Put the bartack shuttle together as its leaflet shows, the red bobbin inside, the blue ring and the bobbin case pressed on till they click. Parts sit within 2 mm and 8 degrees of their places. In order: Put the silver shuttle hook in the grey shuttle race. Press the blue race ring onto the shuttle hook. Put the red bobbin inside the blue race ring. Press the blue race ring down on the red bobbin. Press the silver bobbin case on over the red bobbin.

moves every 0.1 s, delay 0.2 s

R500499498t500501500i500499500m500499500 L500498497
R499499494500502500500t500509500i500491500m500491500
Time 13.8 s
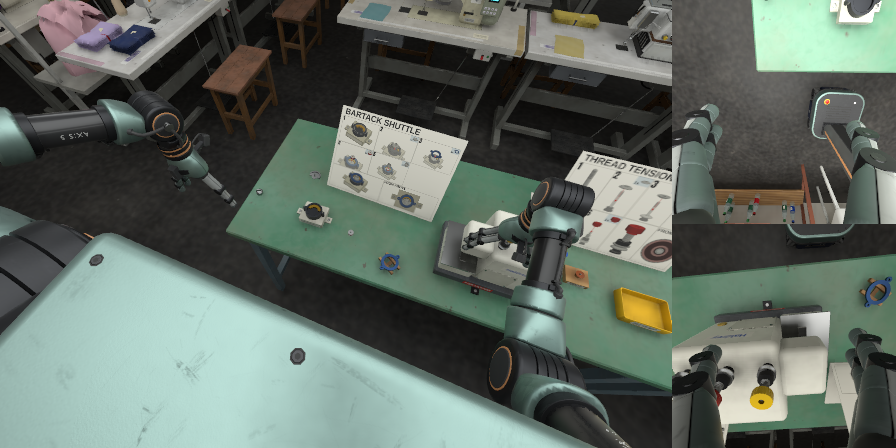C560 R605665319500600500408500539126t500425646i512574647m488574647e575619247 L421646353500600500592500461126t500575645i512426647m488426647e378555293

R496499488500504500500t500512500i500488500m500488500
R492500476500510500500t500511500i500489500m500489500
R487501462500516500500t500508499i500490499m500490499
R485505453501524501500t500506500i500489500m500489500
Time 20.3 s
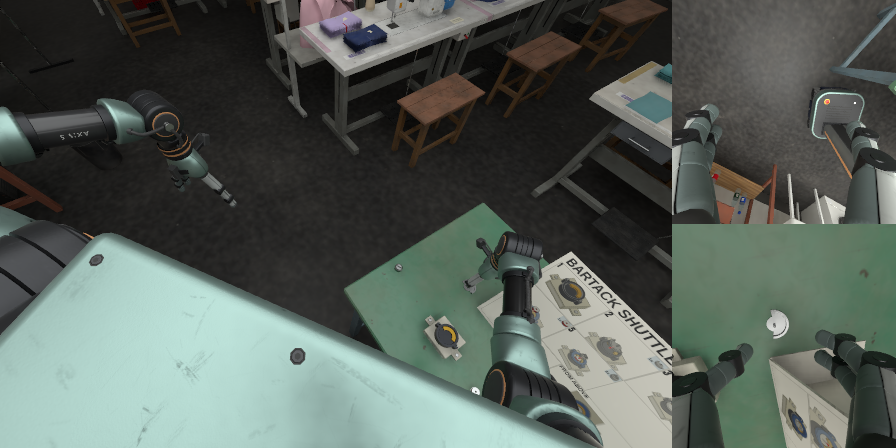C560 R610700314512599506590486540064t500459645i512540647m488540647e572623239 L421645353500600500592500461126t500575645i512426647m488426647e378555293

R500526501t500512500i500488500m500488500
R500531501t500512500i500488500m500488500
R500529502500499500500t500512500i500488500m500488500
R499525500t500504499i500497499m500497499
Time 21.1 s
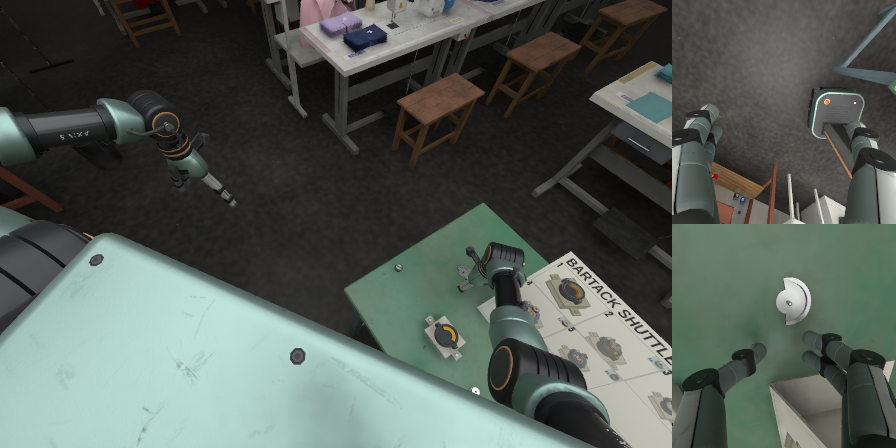C560 R610716315512599506590486542033t500475645i512525646m488525646e575619247 L421645353500600500592500461126t500575645i512426647m488426647e378555293

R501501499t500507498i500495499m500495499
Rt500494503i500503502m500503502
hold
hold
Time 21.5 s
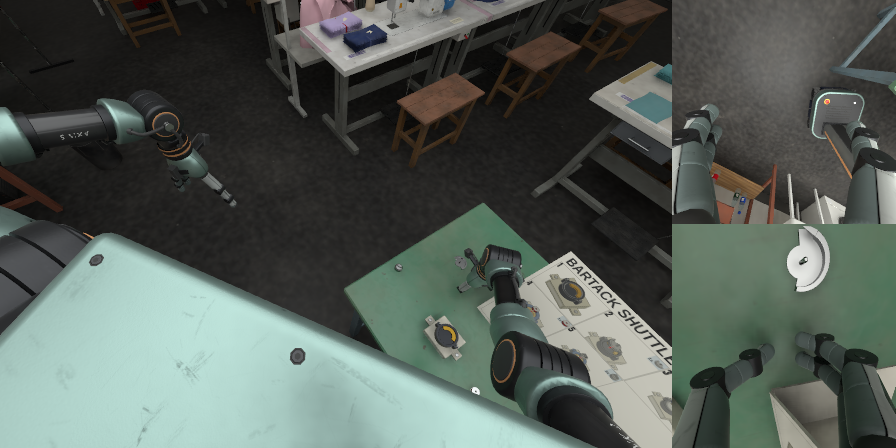C560 R610718315512599506590486542021t500482644i512519645m488519645e576618249 L421645353500600500592500461126t500575645i512426647m488426647e378555293

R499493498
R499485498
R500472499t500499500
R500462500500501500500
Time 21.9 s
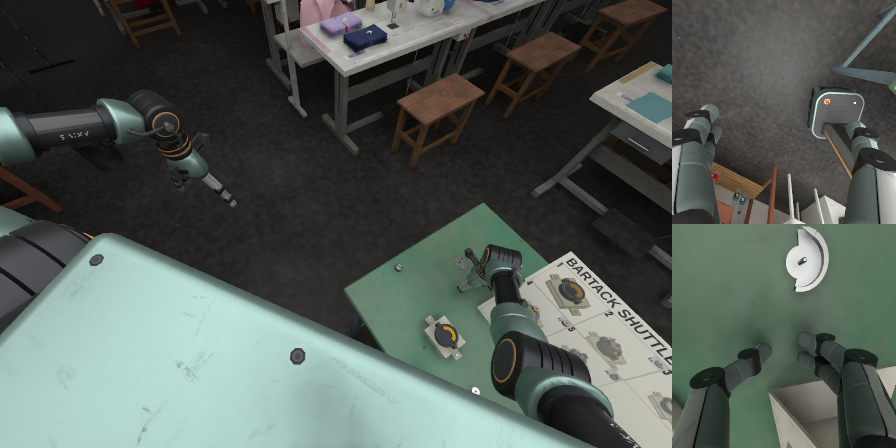C560 R610717315512599506590486542026t500478646i512521647m488521647e576618248 L421645353500600500592500461126t500575645i512426647m488426647e378555293

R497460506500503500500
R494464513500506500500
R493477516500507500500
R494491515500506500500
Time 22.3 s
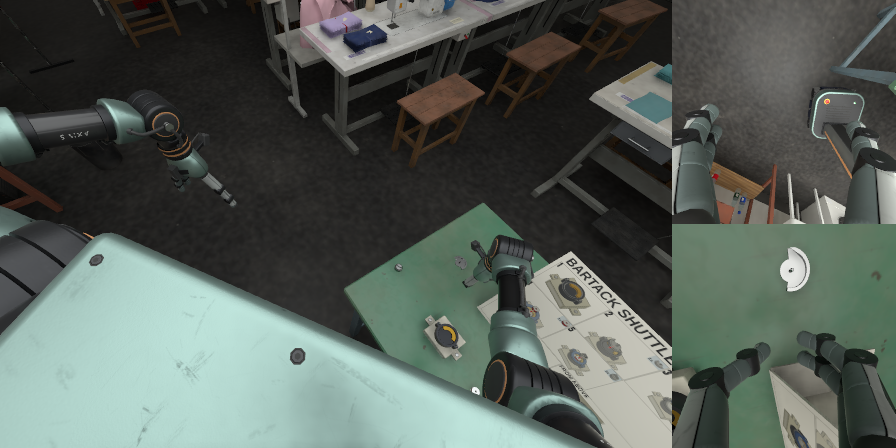C560 R609704316513599506591486540027t500477646i512521647m488521647e572622242 L421645353500600500592500461126t500575645i512426647m488426647e378555294

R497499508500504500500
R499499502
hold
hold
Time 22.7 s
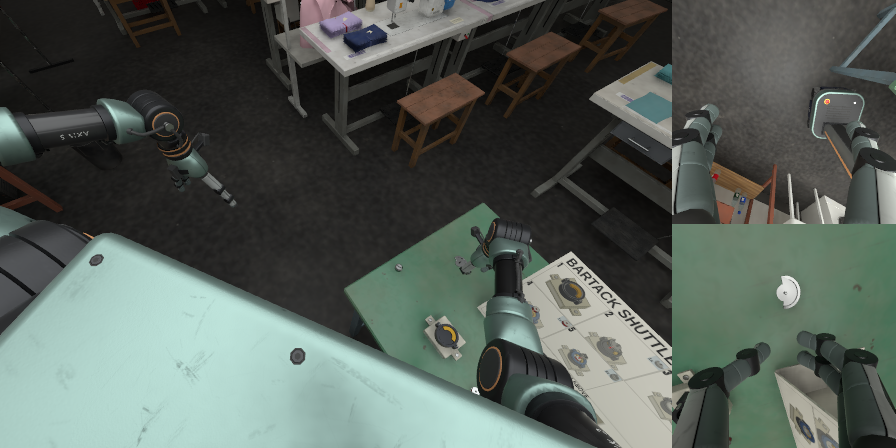C560 R607698322513599505594486532027t500477646i512521647m488521647e571620247 L421646352500600499592500461126t500575645i512426647m488426647e378555293

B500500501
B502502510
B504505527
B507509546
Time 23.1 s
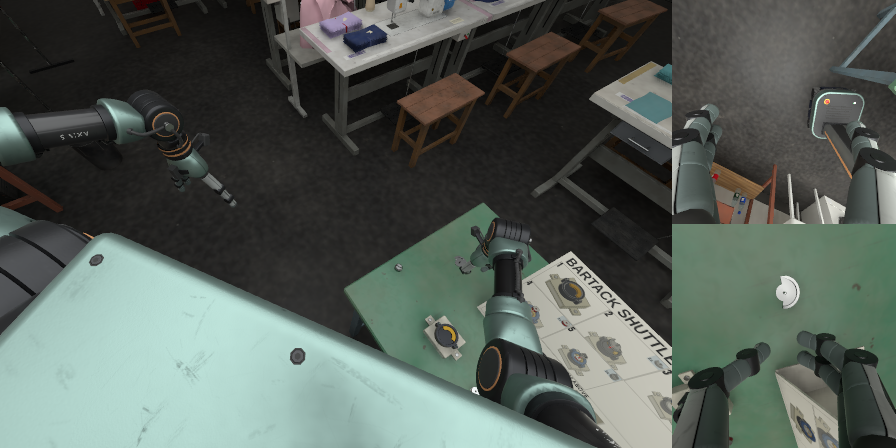C560 R607698322513599505594486532027t500477646i512521647m488521647e571620247 L421645353500600500592500461126t500575645i512426647m488426647e378555294

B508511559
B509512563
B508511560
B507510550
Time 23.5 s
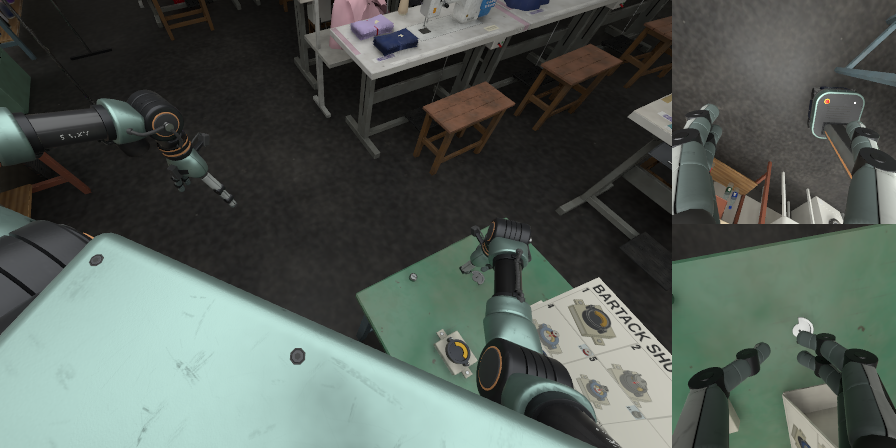C560 R606699322513599505594486532027t500477646i512521647m488521647e570620247 L421645353500600500592500461126t500575645i512426647m488426647e377555294

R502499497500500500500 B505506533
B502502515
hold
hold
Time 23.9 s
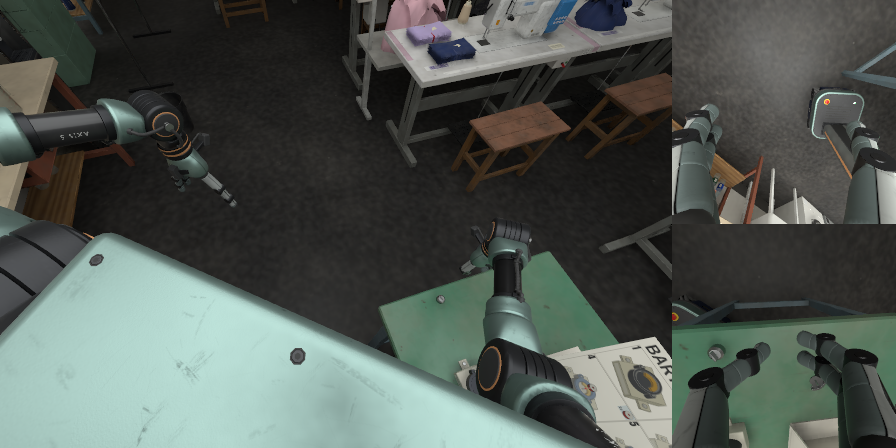C560 R607698321514599504594486532027t500477646i512521647m488521647e572620246 L422646352501600499592499461126t500575645i512426647m488426647e380555293

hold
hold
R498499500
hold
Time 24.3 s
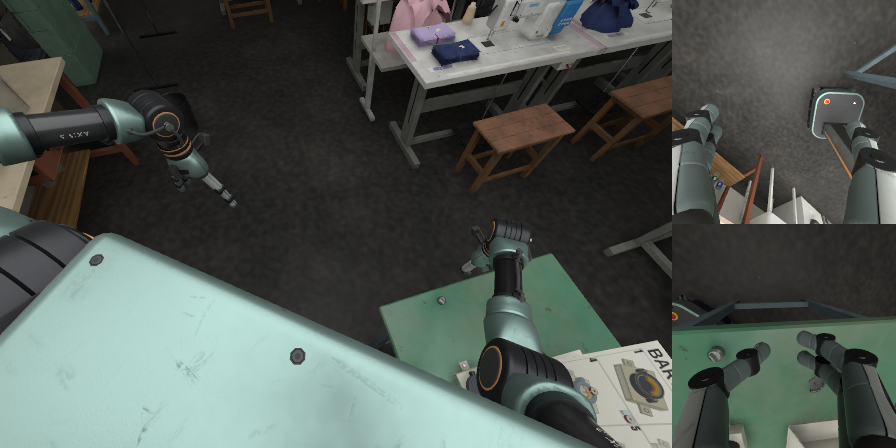C560 R607698322513599505594486532027t500477646i512521647m488521647e570620248 L421645353500600500592500461126t500575645i512426647m488426647e378555294

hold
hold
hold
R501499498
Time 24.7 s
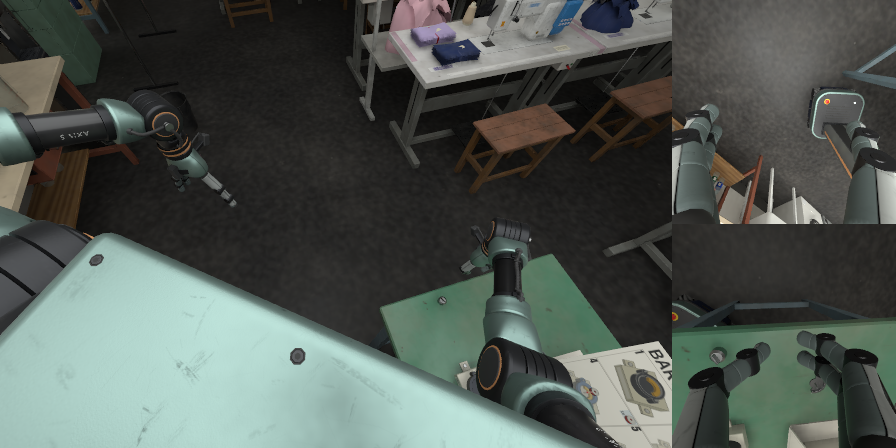C560 R607698322514599505594486532027t500477646i512521647m488521647e571620247 L421646353500600499592500461126t500575645i512426647m488426647e379555293

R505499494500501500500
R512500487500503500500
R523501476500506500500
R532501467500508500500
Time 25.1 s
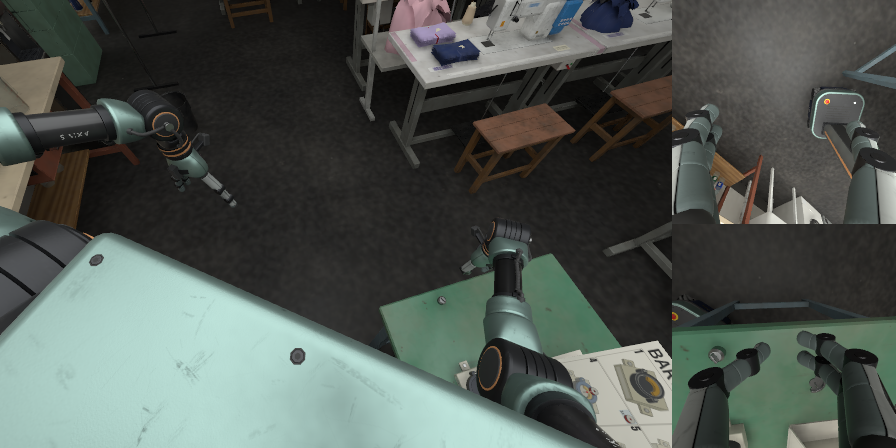C560 R607698321514599504594486532027t500477646i512521647m488521647e571620247 L421645353500600500592500461126t500575645i512426647m488426647e378555293

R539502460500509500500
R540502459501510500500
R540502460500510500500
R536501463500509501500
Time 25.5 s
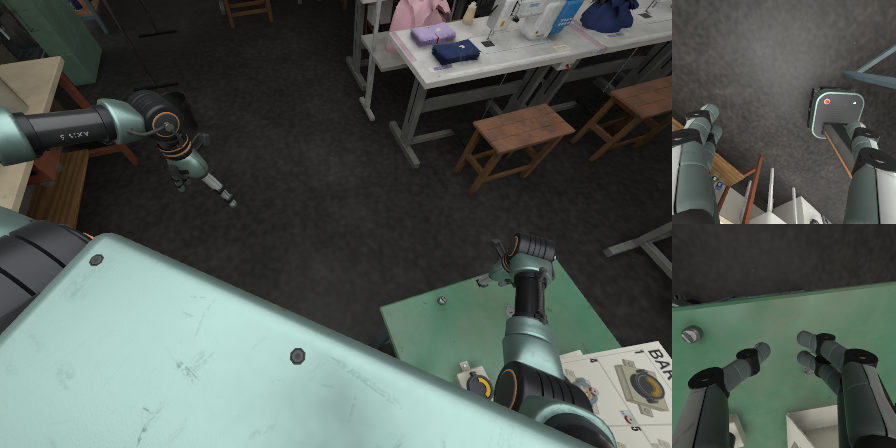C560 R619699309514599503596486522027t500477646i512521647m488521647e578623237 L421645353500600500592500461126t500575645i512426647m488426647e378555293

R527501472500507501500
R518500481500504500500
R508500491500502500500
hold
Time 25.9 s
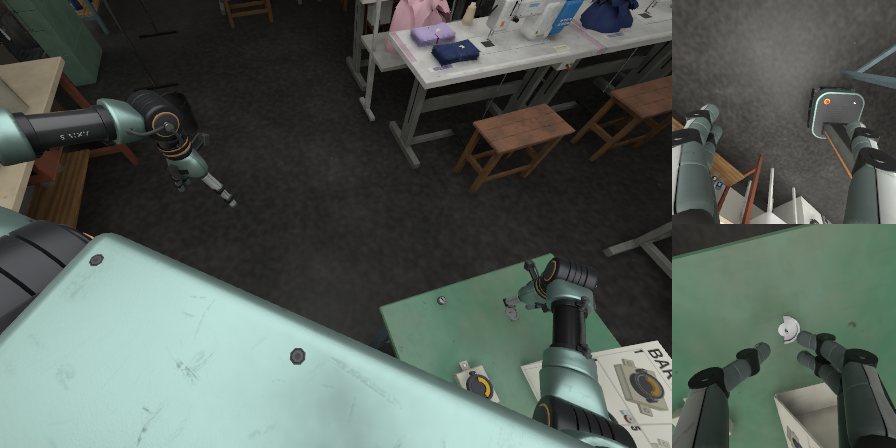C560 R633700295514599501599486510027t500477646i512521647m488521647e587623227 L421645353500600500592500461126t500575645i512426647m488426647e378555294

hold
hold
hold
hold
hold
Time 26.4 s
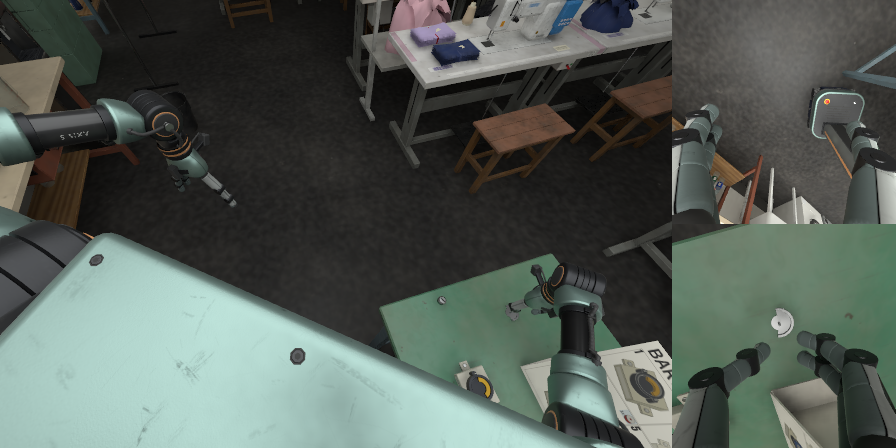C560 R635700293514599501599486508027t500477646i512521647m488521647e588623225 L421645353500600500592500461126t500575645i512426647m488426647e378555293

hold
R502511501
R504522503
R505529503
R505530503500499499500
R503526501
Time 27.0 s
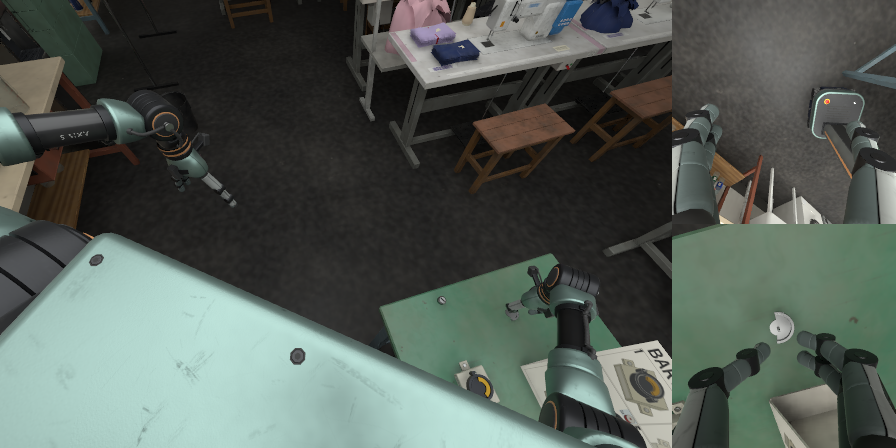C560 R637706294514599501599486508027t500477646i512521647m488521647e589622228 L421645353500600500592500461126t500575645i512426647m488426647e378555294

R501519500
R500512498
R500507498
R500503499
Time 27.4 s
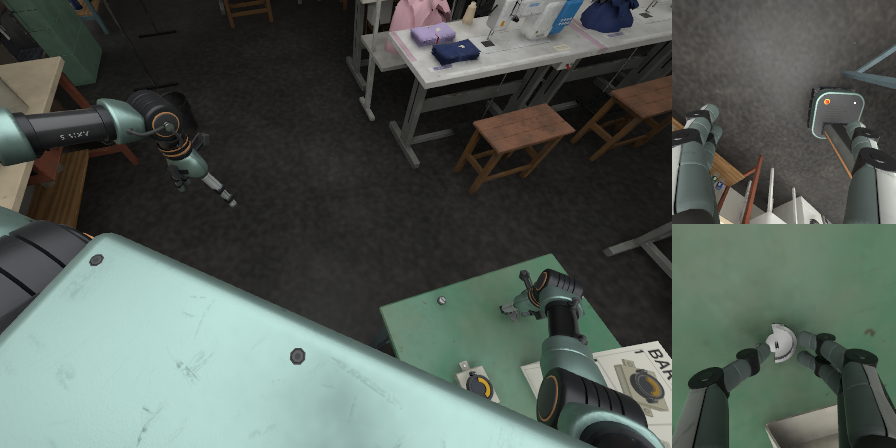C560 R638716294514599501599486509027t500477646i512521647m488521647e590619236 L421645353500600500592500461126t500575645i512426647m488426647e378555293

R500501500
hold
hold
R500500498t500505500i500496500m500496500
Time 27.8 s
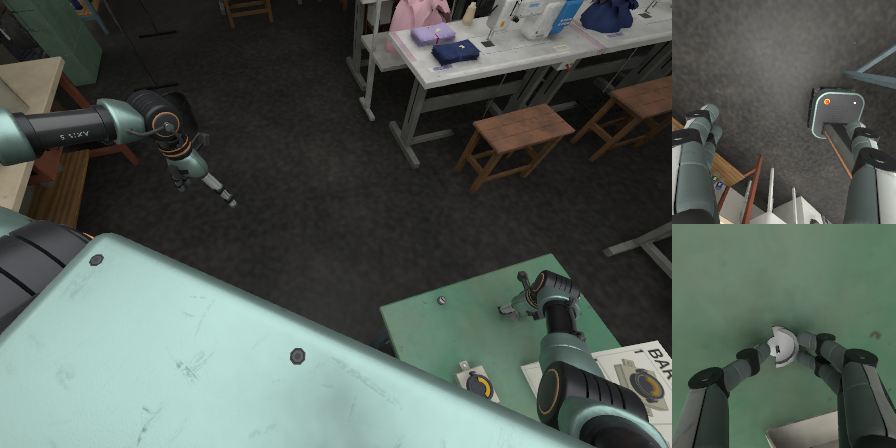C560 R638718295514599501599486509027t500477646i512521647m488521647e590618238 L421645353500600500592500461126t500575645i512426647m488426647e378555293

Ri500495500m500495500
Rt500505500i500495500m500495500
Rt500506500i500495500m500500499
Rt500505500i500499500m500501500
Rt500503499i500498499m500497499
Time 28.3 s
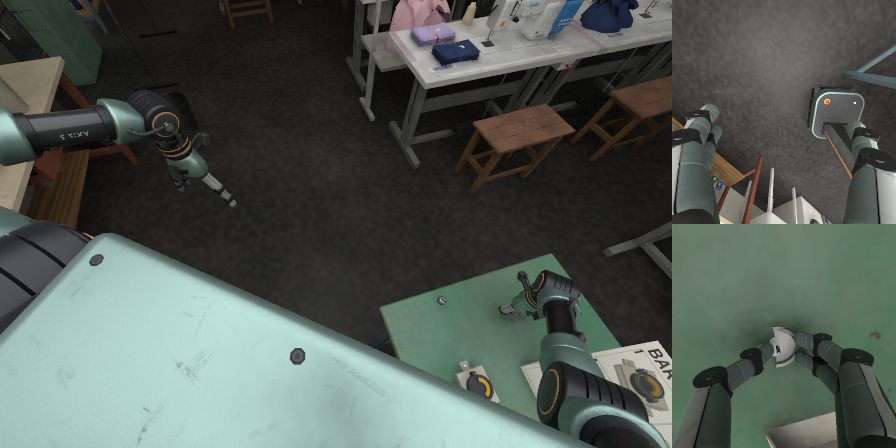C560 R638718295515599501599485509020t500482646i512518647m488518647e590618238 L421645353500600500592500461126t500575645i512426647m488426647e378555293

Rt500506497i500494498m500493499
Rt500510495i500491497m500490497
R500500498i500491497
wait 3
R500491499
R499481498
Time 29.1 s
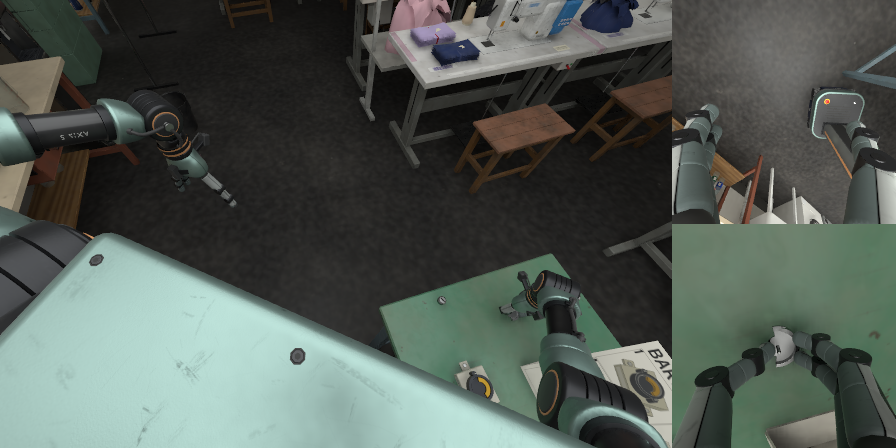C560 R638718294515599501599485509018t500482646i512517647m488518647e590618238 L421645353500600500592500461126t500575645i512426647m488426647e378555293

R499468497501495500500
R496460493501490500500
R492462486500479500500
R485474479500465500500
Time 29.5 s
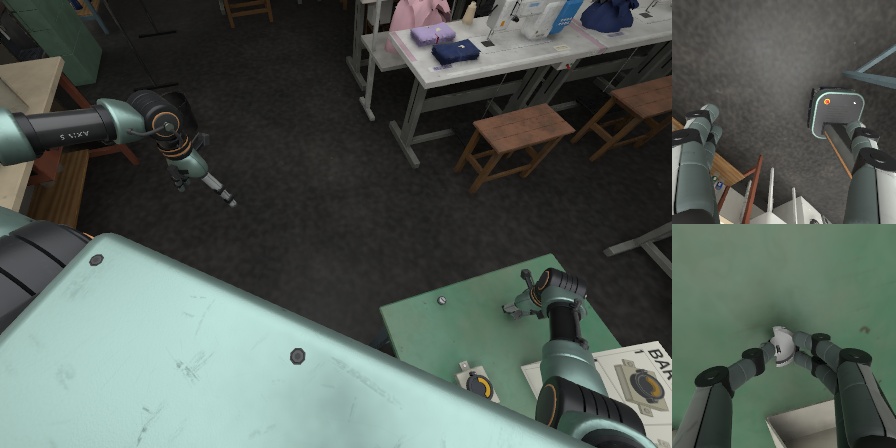C560 R637711294514599502598486511018t500482646i512517647m488518647e589621231 L421645353500600500592500461126t500575645i512426647m488426647e378555293

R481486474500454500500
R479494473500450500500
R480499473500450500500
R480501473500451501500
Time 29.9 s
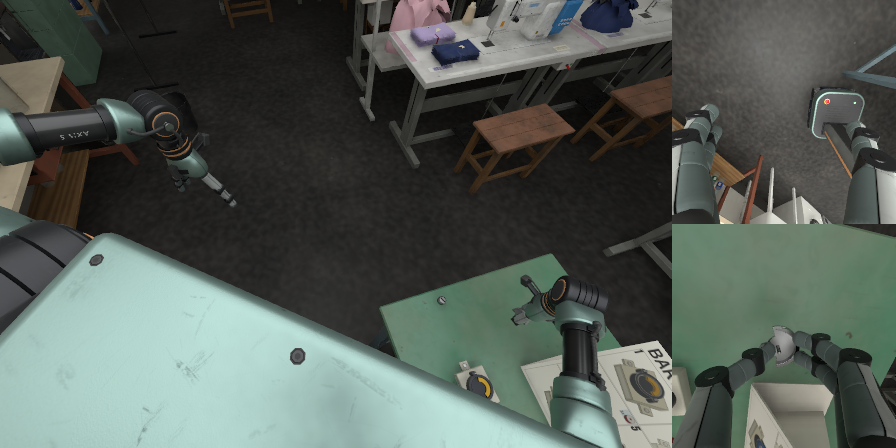C560 R631699287513599508584485552018t500482646i512517647m488518647e587625214 L421645353500600500592500461126t500575645i512426647m488426647e378555293

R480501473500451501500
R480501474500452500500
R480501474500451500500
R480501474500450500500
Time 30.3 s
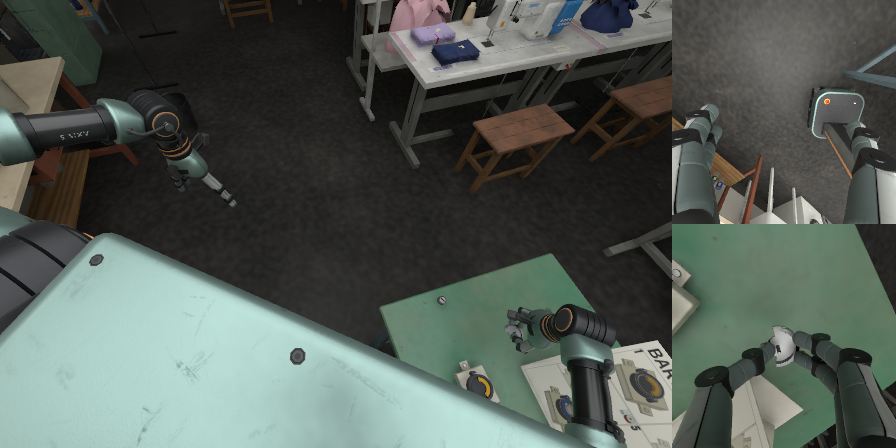C560 R623699277504599514531485594018t500482646i512517647m488518647e586624198 L421645353500600500592500461126t500575645i512426647m488426647e378555294

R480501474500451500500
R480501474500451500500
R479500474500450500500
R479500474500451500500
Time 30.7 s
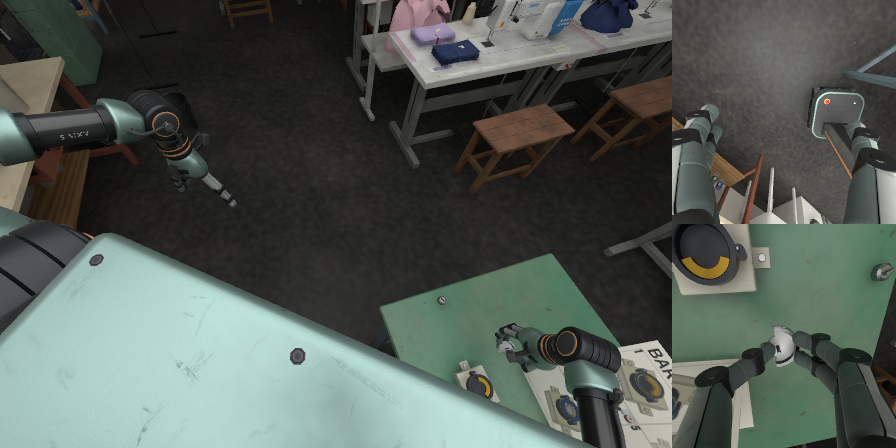C560 R614700267495599514463485592018t500482646i512517647m488518647e586622188 L421645353500600500592500461126t500575645i512426647m488426647e378555294

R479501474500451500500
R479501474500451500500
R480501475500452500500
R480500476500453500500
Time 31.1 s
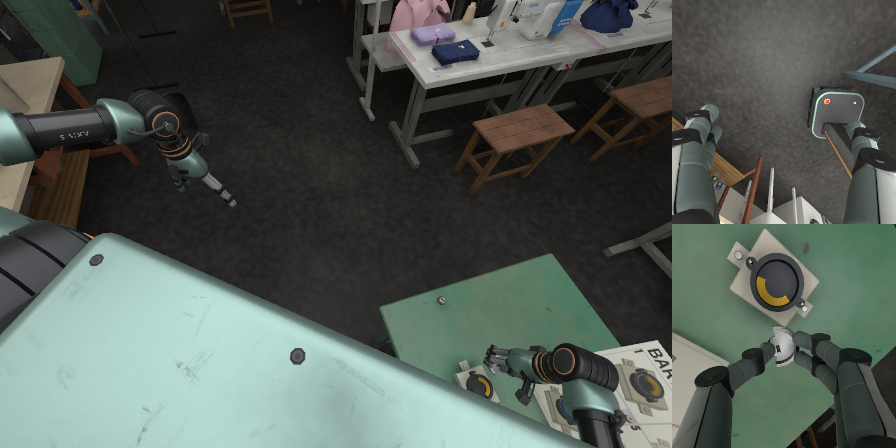C560 R605700256487599507413485547018t500482646i512517647m488518647e585620181 L421645353500600500592500461126t500575645i512426647m488426647e378555294

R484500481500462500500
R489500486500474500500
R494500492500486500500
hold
